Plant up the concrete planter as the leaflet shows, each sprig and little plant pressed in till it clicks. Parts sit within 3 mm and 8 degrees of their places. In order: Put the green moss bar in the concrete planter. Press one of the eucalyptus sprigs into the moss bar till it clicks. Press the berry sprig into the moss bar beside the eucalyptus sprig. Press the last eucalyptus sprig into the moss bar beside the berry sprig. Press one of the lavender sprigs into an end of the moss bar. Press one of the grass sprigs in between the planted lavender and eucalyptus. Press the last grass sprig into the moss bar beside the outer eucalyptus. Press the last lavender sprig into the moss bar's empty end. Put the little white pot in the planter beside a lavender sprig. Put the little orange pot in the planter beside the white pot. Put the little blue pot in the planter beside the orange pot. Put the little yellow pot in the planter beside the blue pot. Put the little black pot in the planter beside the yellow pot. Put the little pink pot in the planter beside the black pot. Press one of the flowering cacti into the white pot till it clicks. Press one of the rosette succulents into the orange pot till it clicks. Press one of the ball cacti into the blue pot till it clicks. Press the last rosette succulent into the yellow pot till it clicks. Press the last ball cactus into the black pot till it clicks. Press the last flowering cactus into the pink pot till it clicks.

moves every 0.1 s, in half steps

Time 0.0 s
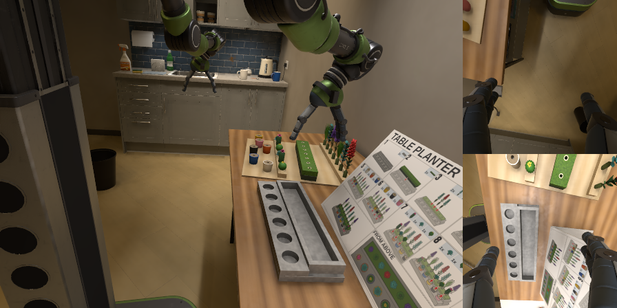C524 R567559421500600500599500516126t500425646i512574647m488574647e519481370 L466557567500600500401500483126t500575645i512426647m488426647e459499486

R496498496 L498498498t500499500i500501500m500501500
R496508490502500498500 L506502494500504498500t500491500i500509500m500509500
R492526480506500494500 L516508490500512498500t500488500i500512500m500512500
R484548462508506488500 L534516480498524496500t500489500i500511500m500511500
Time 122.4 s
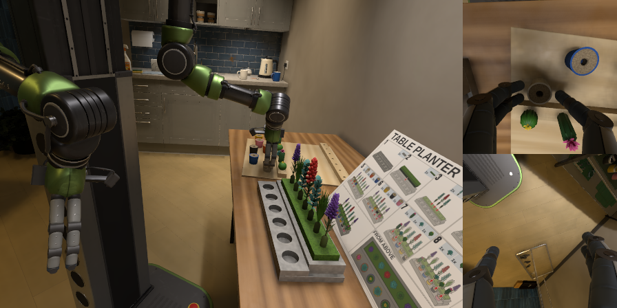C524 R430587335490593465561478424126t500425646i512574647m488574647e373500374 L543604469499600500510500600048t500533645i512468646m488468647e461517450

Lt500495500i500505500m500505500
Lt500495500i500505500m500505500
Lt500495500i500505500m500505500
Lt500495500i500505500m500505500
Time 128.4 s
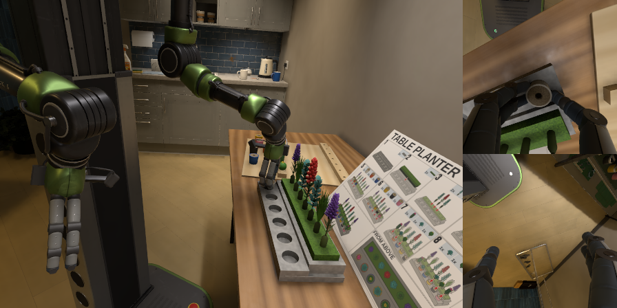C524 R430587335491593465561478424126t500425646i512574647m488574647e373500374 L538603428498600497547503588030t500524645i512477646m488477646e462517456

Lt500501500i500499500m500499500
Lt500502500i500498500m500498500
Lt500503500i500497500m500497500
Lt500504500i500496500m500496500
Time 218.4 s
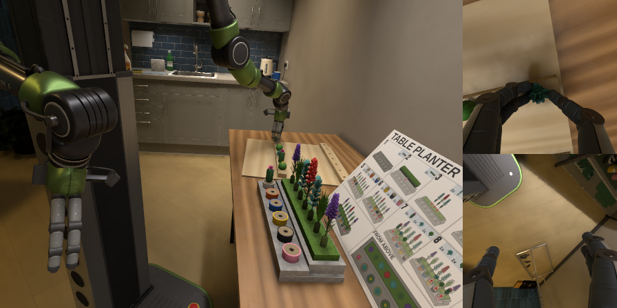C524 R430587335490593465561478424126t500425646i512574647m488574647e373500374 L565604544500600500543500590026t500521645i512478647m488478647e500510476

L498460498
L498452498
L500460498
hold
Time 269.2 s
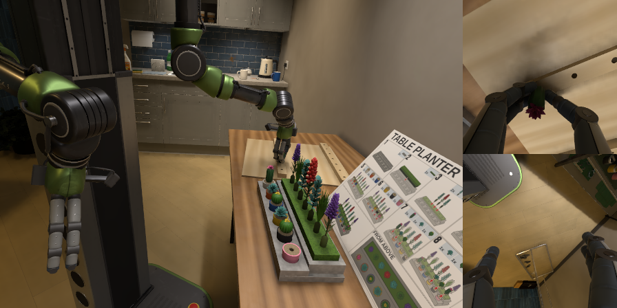C524 R430587335490593465561478424126t500425646i512574647m488574647e373500374 L558605481500600500558500582010t500514645i512487647m488486646e469518450

L498484500t500485493m500512495
L498470500i500514494
L500456500
L500458500
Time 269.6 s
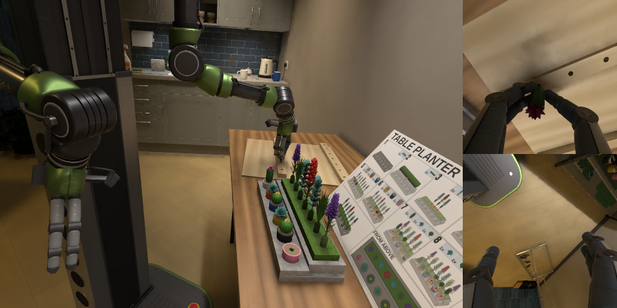C524 R430587335490593465561478424126t500425646i512574647m488574647e373500374 L558600481500600500558500582010t500513644i512487647m488486646e468518449

L500470498
hold
hold
hold
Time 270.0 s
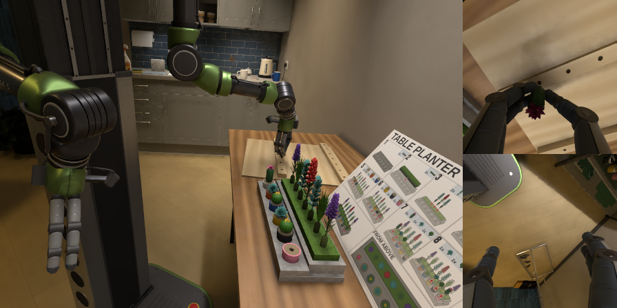C524 R430587335490593465561478424126t500425646i512574647m488574647e373500374 L558597481500600500558500582010t500513644i512487647m488486646e467518449

hold
L490488484498506500500
L482474466498510502500
L468456438498518502500
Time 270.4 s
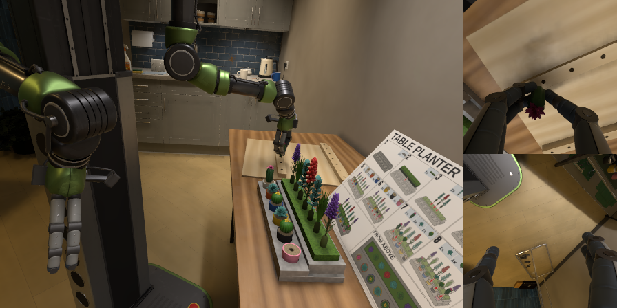C524 R430587335490593465561478424126t500425646i512574647m488574647e373500374 L557595478500600500561500580010t500513644i512487647m488486646e465518449

L460440418498524502500
L450430404498530504500i500515494m500513494
L448426398498534504500t500482492i500517493m500515493
L446424394496536504500t500480491i500518492m500517493
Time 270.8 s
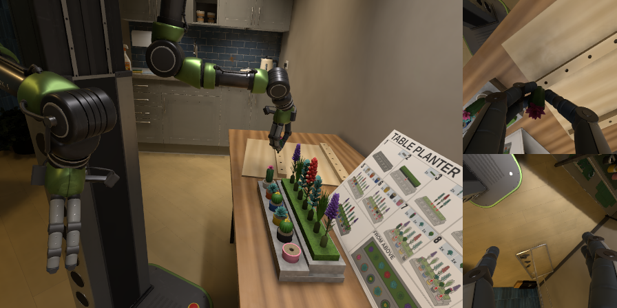C524 R430587335490593465561478424126t500425646i512574647m488574647e373500374 L549584462498600500573502569010t500513644i512487647m488486646e453516450

L448424392496540504500t500479490i500519491m500517492
L450428392496542504500
L452432390496544504500i500519492
L456440390496546504500
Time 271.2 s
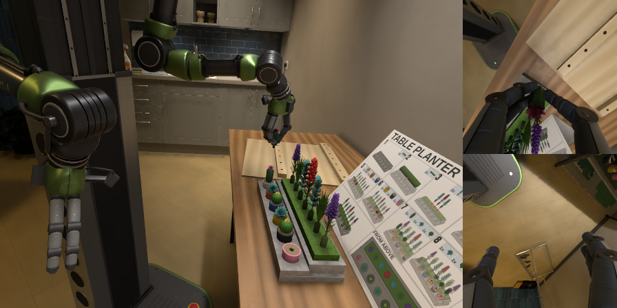C524 R430587335490593465561478424126t500425646i512574647m488574647e373500374 L541572445496600499587504550009t500513644i512488647m488486646e445514456

L464448390496548504500
L470456390496550504500
L476464388496550504500
L480472382496548504500
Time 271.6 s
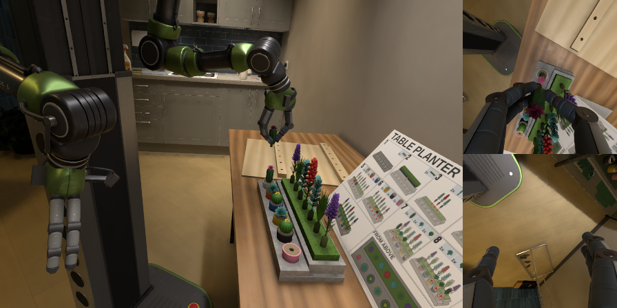C524 R430587335491593465561478424126t500425646i512574647m488574647e373500374 L536565427494600499597506524009t500513644i512488647m488486646e446513463

L484478376496548504500
L487486370496546504500
L493494362498546502500
L501504360498542502500
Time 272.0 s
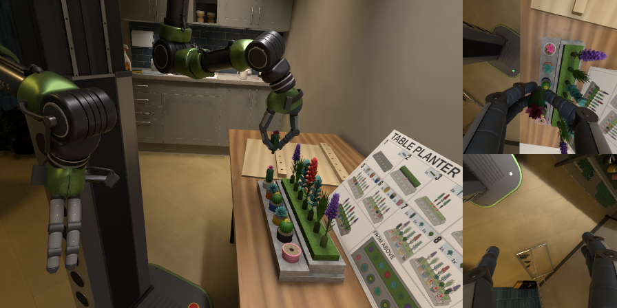C524 R430587335491593465561478424126t500425646i512574647m488574647e373500374 L534563406493600500600507498009t500513644i512488647m488486646e456515464

L505512358498538500500
L511520358498534500500
L513528358498530500500
L515536362498526500500
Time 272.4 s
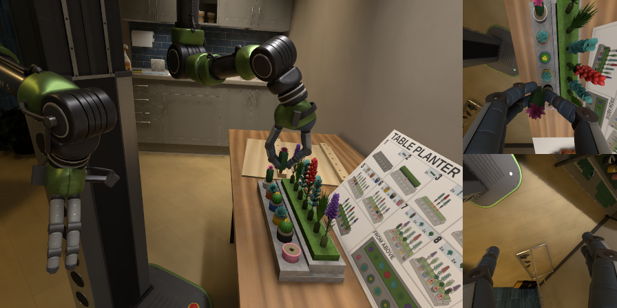C524 R430587335490593465561478424126t500425646i512574647m488574647e373500374 L536567383493600502598507480009t500513644i512488647m488486646e468518455

L515542366498524500500
L515552370498520500500
L514564378498518500500
L512580396498514500500
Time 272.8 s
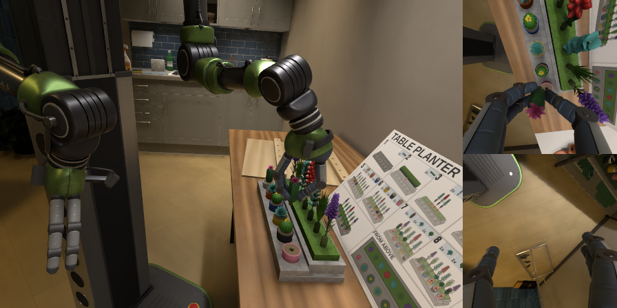C524 R430587335490593465561478424126t500425646i512574647m488574647e373500374 L539574365493600503595507469009t500513644i512488647m488486646e478517441

L510592418498512500500
L506588448
L504572472
L500546490
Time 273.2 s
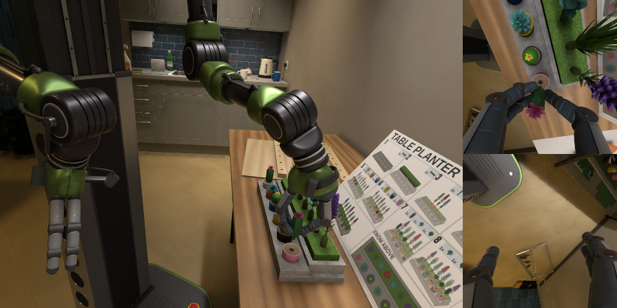C524 R430587335490593466561478424126t500425646i512574647m488574647e373500374 L540588354493600503593508465009t500513644i512488647m488486646e484515431

hold
Lt500482492i500517493m500516493
Lt500487495i500514495m500513495
hold
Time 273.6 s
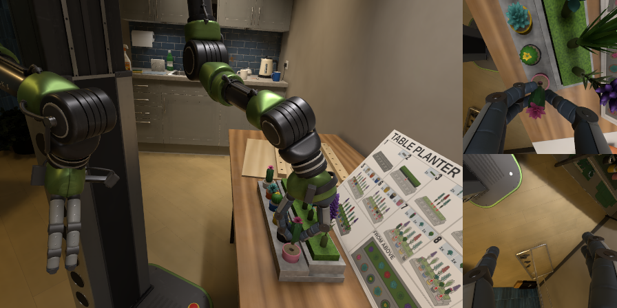C524 R430587335490593465561478424126t500425646i512574647m488574647e373500374 L540591353493600502593507464010t500514645i512488647m488486646e484515430

L500500502i500514494
L500502502t500486494
L500504502
L500506502
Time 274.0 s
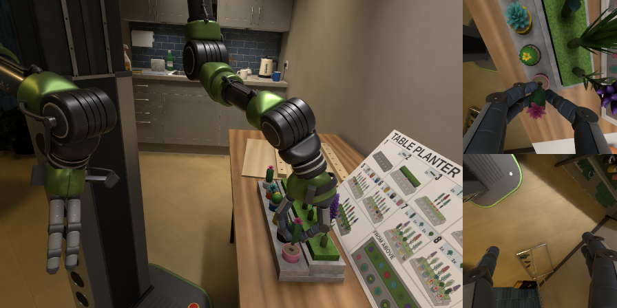C524 R430587335490593466561478424126t500425646i512574647m488574647e373500374 L540592353493600502593507464010t500514645i512488647m488486646e484515430

L500508502
L500510502500500498500
L500510504
L500510504
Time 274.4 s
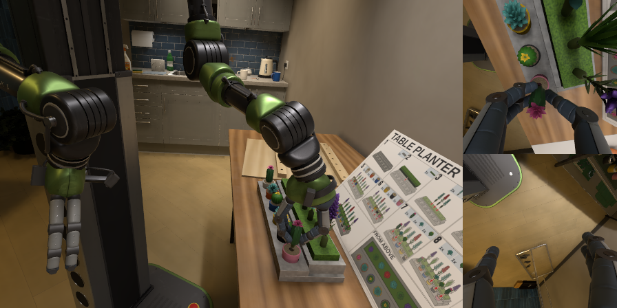C524 R430587335490593465561478424126t500425646i512574647m488574647e373500374 L540593353494600502593507464010t500514645i512488647m488486646e484515430

L498512504
L498514502
L498514500
L500514500
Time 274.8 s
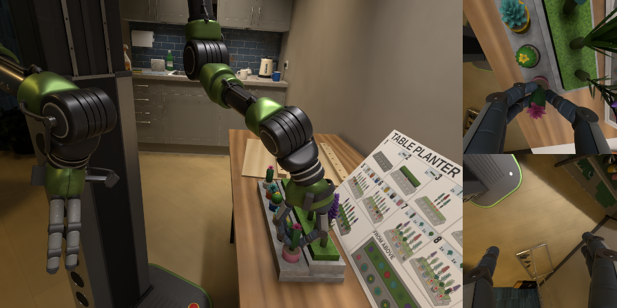C524 R430587335490593465561478424126t500425646i512574647m488574647e373500374 L540596353494600502593507464010t500514645i512488647m488486646e484515430

L500514502
L500514502
L498514502
L498514502
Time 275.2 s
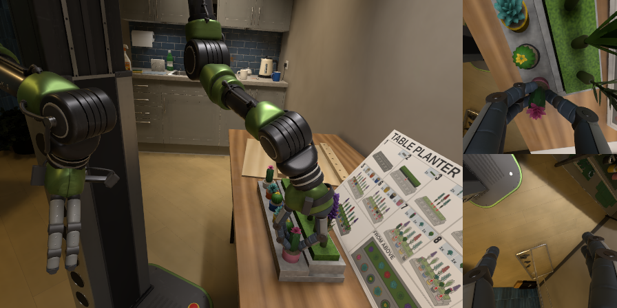C524 R430587335490593465561478424126t500425646i512574647m488574647e373500374 L540598353494600502593507464010t500514645i512488647m488486646e485514429

L498514502t500485494i500514494m500514494
L498518502t500483493i500516493m500516493
L498522502t500481491i500518492m500517492
L500500500500500500500t500480491m500518492
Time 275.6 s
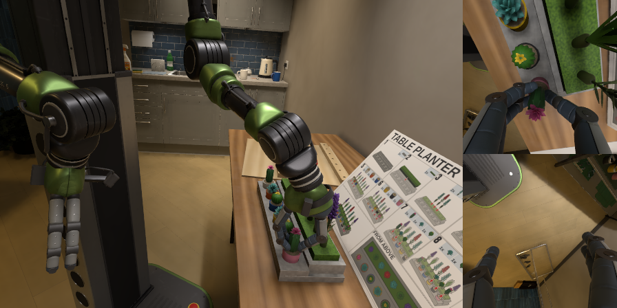C524 R430587335491593465561478424126t500425646i512574647m488574647e373500374 L540598353494600502593506464009t500513644i512488646m488486645e485514428

L500498502t500479489m500516493
Lm500516494
hold
hold
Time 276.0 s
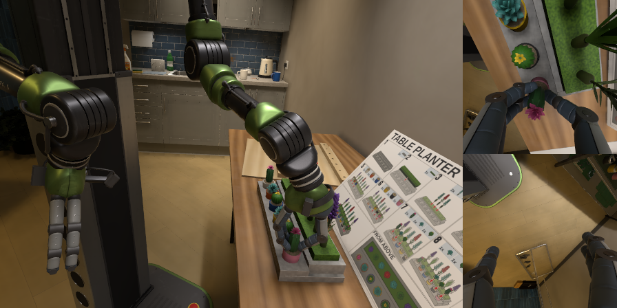C524 R430587335490593466561478424126t500425646i512574647m488574647e373500374 L540598353494600502593506464009t500513644i512488646m488486646e485515429

hold
L498498504t500481491i500517493m500515494
Lt500491496i500508497m500507497
Lt500501500i500499500m500499500
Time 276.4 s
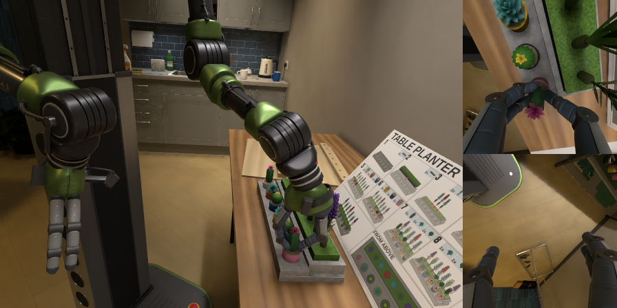C524 R430587335490593465561478424126t500425646i512574647m488574647e373500374 L540598353494600502593506464010t500513644i512487647m488486646e485515429

L498496502t500502500i500498500m500498500
L498486502t500503500i500497500m500497500
L498472502t500503500i500497500m500497500
L498456504t500510500i500488499m500490500
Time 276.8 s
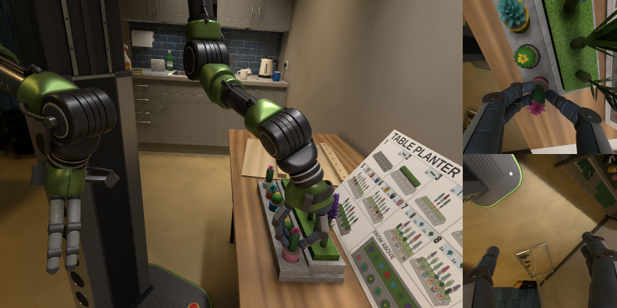C524 R430587335490593466561478424126t500425646i512574647m488574647e373500374 L540595354494600502593506464018t500517644i512483647m488482646e484515430

L494442508500500498500t500513501i500486500m500487500
L484424522t500511501m500490500
L474408536498500496500i500494500
L462400554t500503500
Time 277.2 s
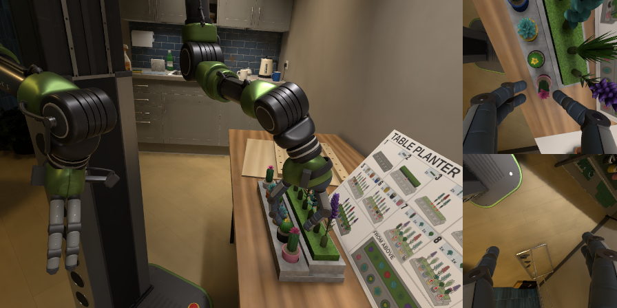C524 R430587335490593466561478424126t500425646i512574647m488574647e373500374 L538583357496600501593504464041t500529645i512471647m488471646e481516435

L454398566
L446402578500500498500t500501500
L444408582500500498500
L442414582500500496500
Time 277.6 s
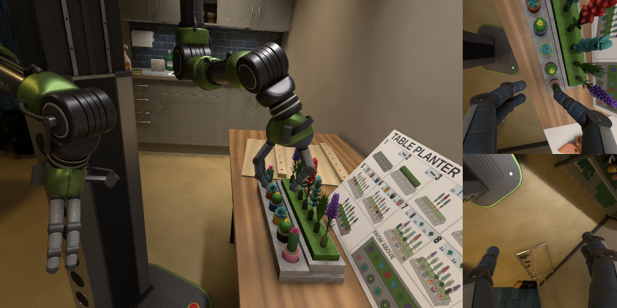C524 R430587335490593465561478424126t500425646i512574647m488574647e373500374 L529567369498600500593502464043t500530645i512471647m488470646e473518448

L444420578
L454434566500500498500
L466450552500500498500
L480470532
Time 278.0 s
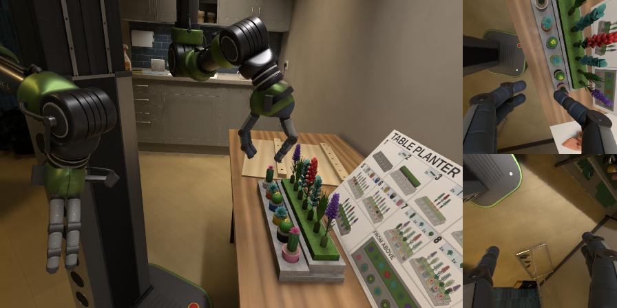C524 R430587335491593465561478424126t500425646i512574647m488574647e373500374 L522557379500600500593500464043t500530645i512471647m488470646e467517460

hold
L496494506
hold
hold
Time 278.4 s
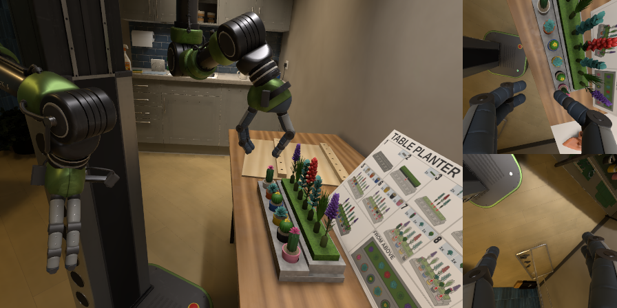C524 R430587335490593465561478424126t500425646i512574647m488574647e373500374 L522556380500600500593500464043t500530645i512471647m488470646e466517461

hold
hold
hold
L500500500
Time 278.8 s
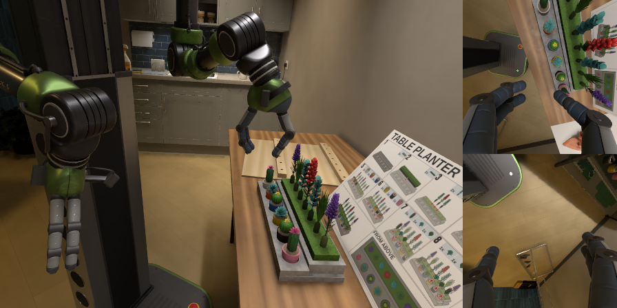C524 R430587335491593465561478424126t500425646i512574647m488574647e373500374 L521556380500600500593500464043t500530645i512471647m488470646e466517461

hold
hold
hold
hold
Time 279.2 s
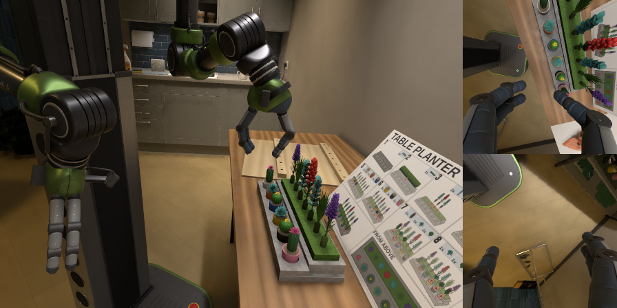C524 R430587335490593465561478424126t500425646i512574647m488574647e373500374 L522556380500600500593500464043t500530645i512471647m488470646e466517461

hold
hold
hold
hold
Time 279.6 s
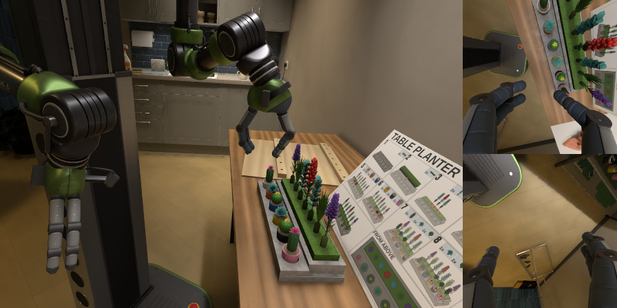C524 R430587335491593465561478424126t500425646i512574647m488574647e373500374 L522556380500600500593500464043t500530645i512471647m488470646e466517461

done
